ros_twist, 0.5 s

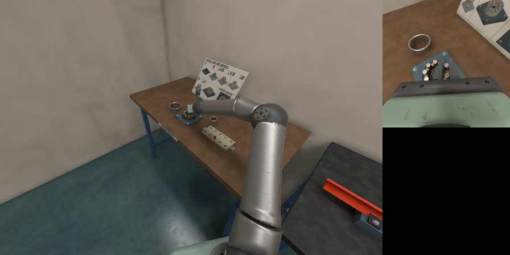R 817 -22 69, 83 4 -56, 5 -100 0, 12. Base. Head -10 40. Camera 16 135 591, 75 -13 -64, -18 -98 0

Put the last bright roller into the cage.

twist: {linear: {x: 0.002, y: 0.001, z: -0.016}, angular: {x: 0.00, y: 0.00, z: 0.00}}
gripper: {position: 0.000}
cmd_vel: {linear: {x: 0.000, y: 0.000}, angular: {z: 0.000}}
head: {pan: 0.00, tilt: 0.00}
